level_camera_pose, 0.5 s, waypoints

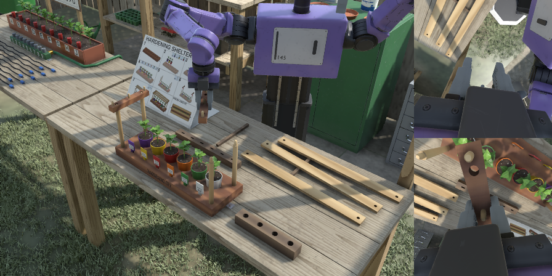R -13 705 1165, 1 100 1, -100 1 7, 25. L 424 445 1331, 0 100 0, 29 0 96, 36. Base. Camera 1008, 0 58 81, 100 1 0
R497676541501600501400501507025 L606611583500600500529500596036 B500500500

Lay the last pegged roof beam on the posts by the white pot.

R510683514500600500418500557017 L606611582500600500529500596036
